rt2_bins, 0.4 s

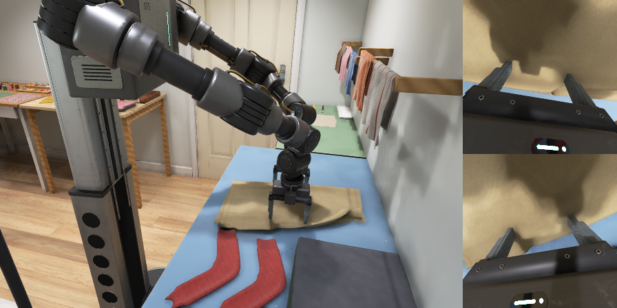R 521 -27 822, -1 0 -100, 100 -7 -1, 100. L 534 159 821, 0 0 -100, -100 7 0, 100. Base. Camera 448 -824 1410, -13 90 -42, 99 14 0

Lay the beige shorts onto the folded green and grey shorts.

0 128 128 125 128 128 128 24 128 128 125 128 128 128 22 128 128 128
